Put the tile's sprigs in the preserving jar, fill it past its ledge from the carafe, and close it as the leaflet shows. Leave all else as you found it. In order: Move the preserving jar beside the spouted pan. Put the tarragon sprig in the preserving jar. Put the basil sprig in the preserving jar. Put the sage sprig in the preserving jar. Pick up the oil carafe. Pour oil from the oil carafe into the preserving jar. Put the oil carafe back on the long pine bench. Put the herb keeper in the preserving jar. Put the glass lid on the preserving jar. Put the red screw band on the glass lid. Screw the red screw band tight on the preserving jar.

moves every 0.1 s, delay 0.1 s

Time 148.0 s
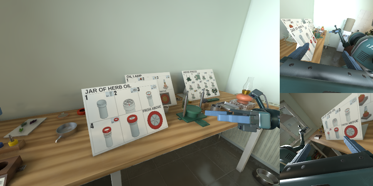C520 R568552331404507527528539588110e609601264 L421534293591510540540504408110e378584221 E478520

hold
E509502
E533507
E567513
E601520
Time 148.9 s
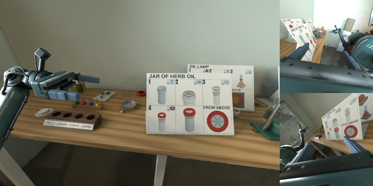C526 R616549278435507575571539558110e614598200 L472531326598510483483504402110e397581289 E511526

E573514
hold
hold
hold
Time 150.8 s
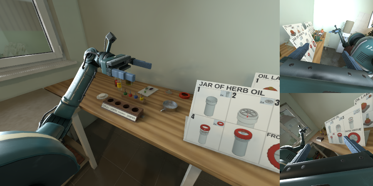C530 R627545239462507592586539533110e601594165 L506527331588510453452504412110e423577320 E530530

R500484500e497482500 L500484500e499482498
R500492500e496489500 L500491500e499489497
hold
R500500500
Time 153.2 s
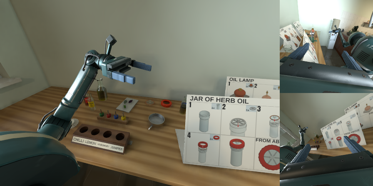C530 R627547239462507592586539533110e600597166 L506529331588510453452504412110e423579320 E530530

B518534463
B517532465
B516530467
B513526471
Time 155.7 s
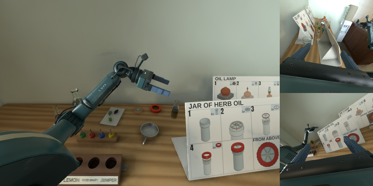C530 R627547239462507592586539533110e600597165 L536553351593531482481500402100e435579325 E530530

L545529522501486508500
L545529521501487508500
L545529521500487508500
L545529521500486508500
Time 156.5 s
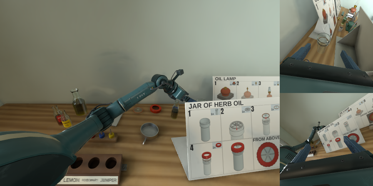C530 R627547239462507592586539533110e600597165 L574578368584552516519500402100e465577328 E530530

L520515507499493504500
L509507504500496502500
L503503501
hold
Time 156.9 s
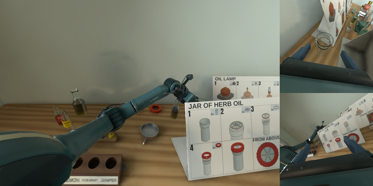C530 R627548239462507592586539533110e600597165 L583584371578557525530500405100e475575326 E530530

hold
L500500502499498500500
L501499506500495500500
L501498511500490500500
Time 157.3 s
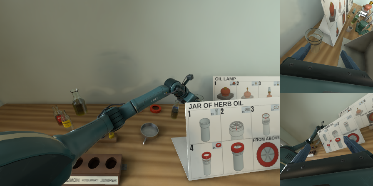C530 R627548239462507592586539533110e600597166 L583584371578557526531500405100e475575326 E530530

L502498515500487500500
L505500517500486500500
L508503517500488500500
L513510517500492500500
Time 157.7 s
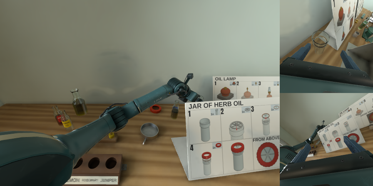C530 R627548239462507592586539533110e600597166 L584584377572557538547500412100e479574326 E530530

L518517517500495500500
L521520515
L520519514
L518518512501500500500
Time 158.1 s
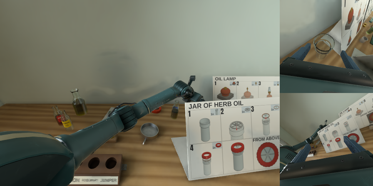C530 R627548239462507592586539533110e600597165 L591590384569558544554499416100e489571323 E530530

L515515510
L511510507
L507506505
hold
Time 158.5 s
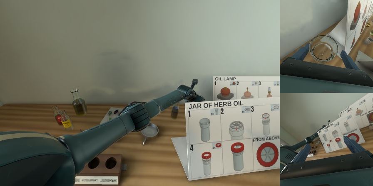C530 R627548239462507592586539533110e600597165 L598596388569557544554500416100e500565318 E530530

hold
L500500500
L500501500500500500461
hold
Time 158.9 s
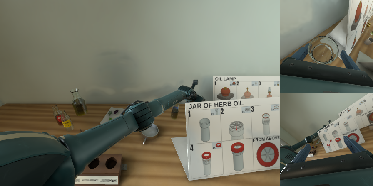C530 R627548239462507592586539533110e600597165 L598597389569557544554500416100e503563317 E530530

hold
hold
hold
hold
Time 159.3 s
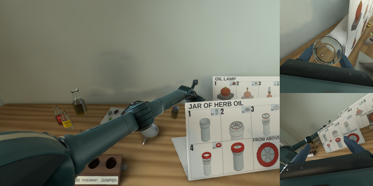C530 R627548239462507592586539533110e600597166 L598597389569557544554500416074e503563317 E530530

hold
hold
L500496499
L498490498
L495479497
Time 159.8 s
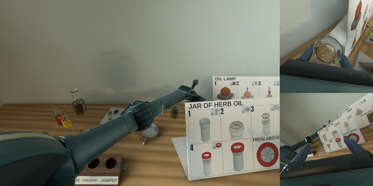C530 R627548239462507592586539533110e600597165 L598597389569558544554500416074e502563317 E530530

L492471494
L485468486500502500500
L478469479500503500500
L471470473500504500500
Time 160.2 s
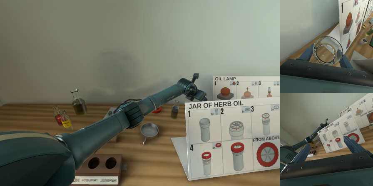C530 R627548239462507592586539533110e600597165 L593585384569558543553500415074e494566322 E530530

L468470468500505499500
L466470467500506499500e462512509
L465471467500506500500e465509507
L464473468500507500500e465504507
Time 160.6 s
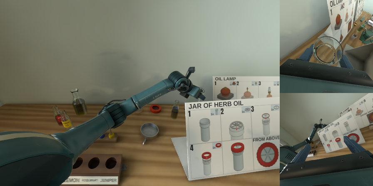C530 R627548239462507592586539533110e600597165 L579573371572557539547500412074e477572328 E530530

L463478469500508500500
L458486470499512500500
L455493472499515499500
L452497473500517499500
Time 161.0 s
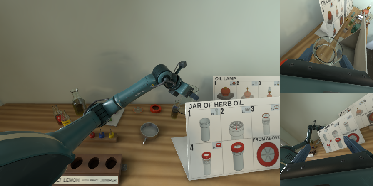C530 R627547239462507592586539533110e600596166 L565566360576558530537500407074e461573330 E530530

L451498473500517500500
L451498473500517500500
L450498473500517499500
L450499474500517499500
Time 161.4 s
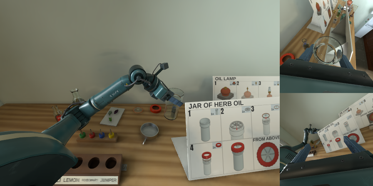C530 R627547239462507592586539533110e600596165 L542565347581558509511500401074e439575328 E530530

L450499474500517500500
L450498473500518500500
L452499472500518499500
L463505470500516499500
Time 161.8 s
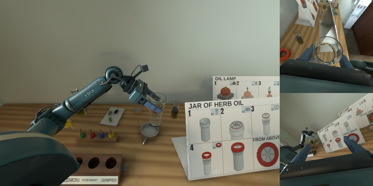C530 R627547239462507592586539533110e600596165 L521566336581558489486500401074e419573320 E530530

L476513467500515499500e476501481
L492522463499513499500
L505528460499512500500
L511531458500512500500
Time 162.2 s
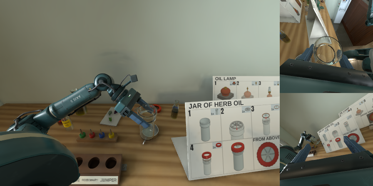C530 R627547239462507592586539533110e600596165 L513571323578557474469500405074e408573312 E530530

L513533457500511500500
L511532462500509499500
L509531468500508500500
L505526481500505500500
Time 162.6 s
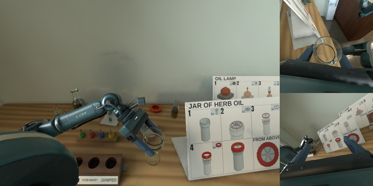C530 R627547239462507592586539533110e600596165 L518587304572557462453500412074e409580310 E530530

L502522491500503500500
L500517497
L500512499
L500508500
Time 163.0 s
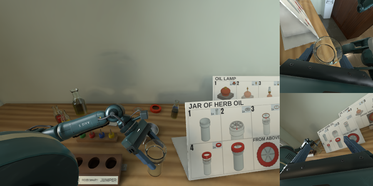C530 R627547239462507592586539533110e600596165 L519595300571557459449500414074e410584307 E530530

L500504501
L500502501
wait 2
L500502500
L500503500
L500504500
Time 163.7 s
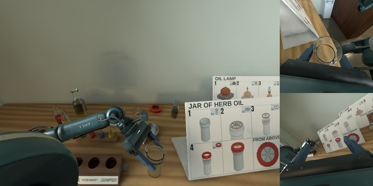C530 R627547239462507592586539533110e600596166 L519597301571557459450500414074e410585306 E530530

L499505500
hold
hold
L499503499
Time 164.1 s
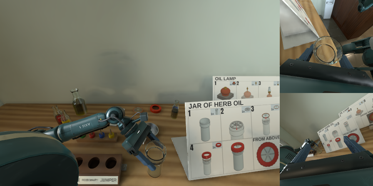C530 R627547239462507592586539533110e600597166 L519597301571557459450501414074e410585306 E530530

L499501499500500501526
hold
hold
hold
hold
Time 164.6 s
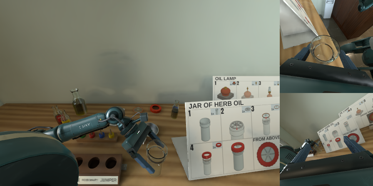C530 R627547239462507592586539533110e600596165 L519598301571557459450500414094e410585306 E530530

hold
hold
L497496502
L493492504
L486485508
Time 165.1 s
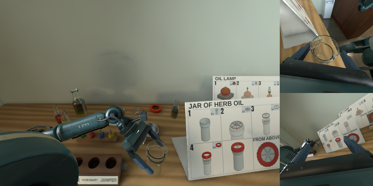C530 R627547239462507592586539533110e600596165 L518597301571557459450500414100e409585306 E530530

L480479512
L475475517500499500500
L474476520500497501460
L478483525500493501460
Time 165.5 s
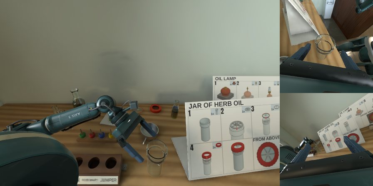C530 R627547239462507592586539533110e600596165 L510588307571558460451500413100e403576306 E530530

L484492529500488502460
L489500533500484503460
L492504535500482503460
L494507535500482503468e492488495
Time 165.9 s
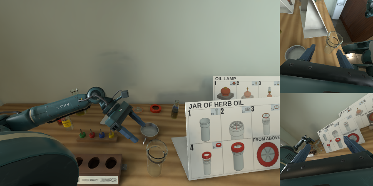C530 R627547239462507592586539533110e600596166 L504585318575560471465499406072e395565303 E530530

L493507536500481503500e494488496
L493506536501481503500
L492507536501481503500
L492507535501481503500
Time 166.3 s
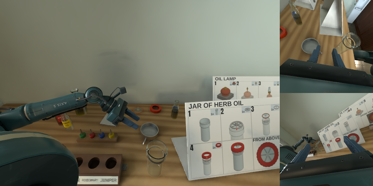C530 R627547239462507592586539533110e600597166 L501588334577563495494499400040e392560301 E530530

L492506535500481503500
L492506535500481504500
L492506533500481503500
L491506527500480503500
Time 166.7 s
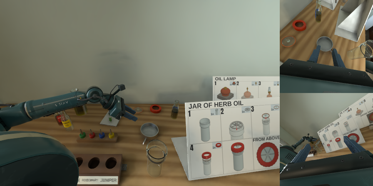C530 R627547239462507592586539533110e600597166 L498590347574566513518499402040e392557302 E530530

L489506520499480503500
L488505514499481502500
L488506510498481502500
L488505507498481502500
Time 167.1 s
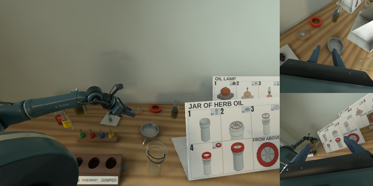C530 R627547239462507592586539533110e600597166 L493593357564569534548499412040e392554302 E530530

L488506507498481502500
L487506507498481502500
L487506508498480502500
L487505507498481502500
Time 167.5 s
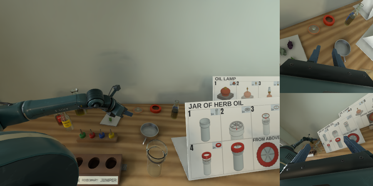C530 R627547239462507592586539533110e600597165 L488595360550572548570498429040e392554302 E530530

L487506507498481501500
L487506507498481502500
L488506506498481502500
L488505506498481502500
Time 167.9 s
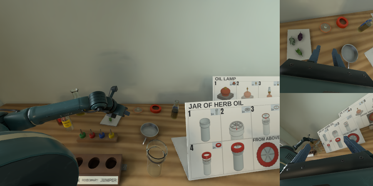C530 R627547239462507592586539533110e600597166 L482597364534574558587498451040e394562303 E530530

L487505506498481502500
L486505506498481502500
L486506505497481502500
L483506504497481501500
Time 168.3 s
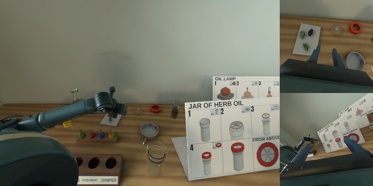C530 R627547239462507592586539533110e600597165 L476599366515577562597499477040e399570305 E530530

L480506503497481501500
L476507501497481501500
L474507499497481501500
L473507499497482500500
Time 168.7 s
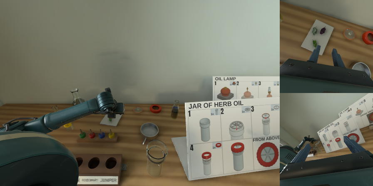C530 R627547239462507592586539533110e600597165 L468602367497580561600499505040e401574306 E530530

L475506499497483500500
L481505499498487500500
L488503499499492500500
L493501499499496500500
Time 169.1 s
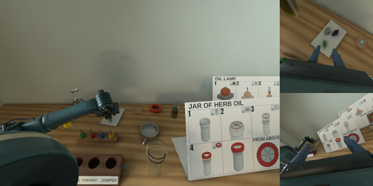C530 R627547239462507592586539533110e600597165 L459604367485582556596499526040e400574304 E530530

hold
hold
hold
L499504503
L498510507
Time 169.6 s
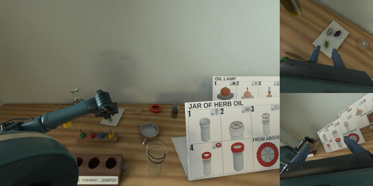C530 R627547239462507592586539533110e600597166 L457605367484582555596500529040e400573304 E530530

L497517512
L497522515
L496523514
L497521511
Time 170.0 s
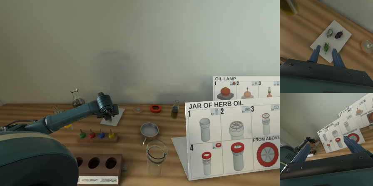C530 R627547239462507592586539533110e600597166 L456611371484582555596500529040e401575304 E530530

L498517508
L499513504
L499509502
L500506501
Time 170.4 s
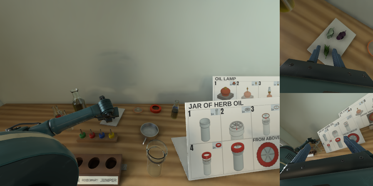C530 R627547239462507592586539533110e600597165 L455619375484582555596500529040e402578303 E530530

hold
L500500500
L500499500500500500497
hold
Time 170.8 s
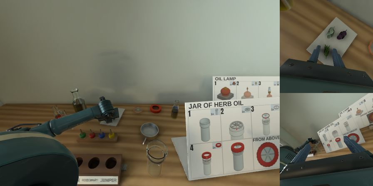C530 R627547239462507592586539533110e600597166 L455620375484582555596500528040e402579303 E530530

L500500500500500500497
L500500500500500500497
hold
L500500500500500500497
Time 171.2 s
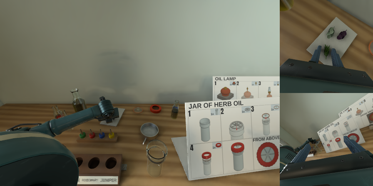C530 R627547239462507592586539533110e600597166 L455620375484582555596500528034e402579303 E530530

hold
L500500500500500500497
hold
L500500500500500500497
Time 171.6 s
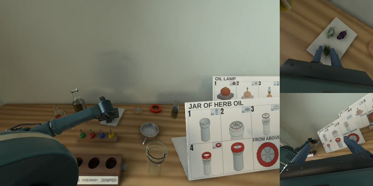C530 R627547239462507592586539533110e600597166 L455620375484582555596500528028e402579303 E530530

hold
L500500500500500500497
hold
L500500500500500500497
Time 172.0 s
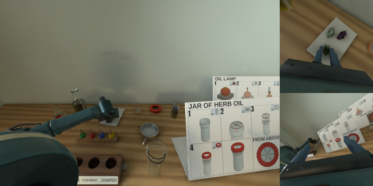C530 R627547239462507592586539533110e600597166 L455620375484582555596500528022e402579303 E530530

hold
L500500500500500500497
L500500500500500500497
L500500500500500500497
L500500500500500500497
L500500500500500500497
L500500500500500500497
L500500500500500500497
L500500500500500500497
L500499500500500500497
L500495499500500500497
L500489498500500500497
L501481496500501500497
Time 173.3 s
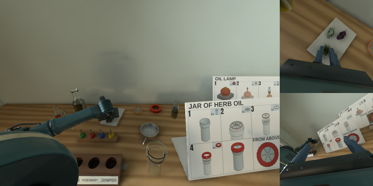C530 R627547239462507592586539533110e600597165 L455618375484582555596500528021e402578303 E530530

L503476495500503500497
L505476494499507501497
L506480493498512501497
L507485492498516500497
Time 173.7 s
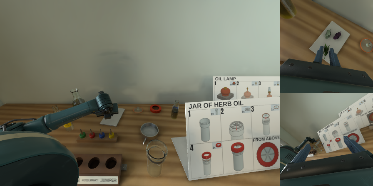C530 R627547239462507592586539533110e600597166 L457609372487582555598501521021e400574304 E530530

L508487492498519500500
L509488492497519500500
L509488492497519500500
L508489491497519500500
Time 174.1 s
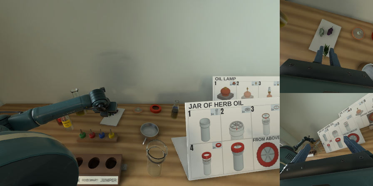C530 R627547239462507592586539533110e600597166 L460604369501584554600502495021e395564302 E530530

L508488491497520500500e490470495
L508488491497520500500e493487493
L508488491497520500500
L508489490497519500500
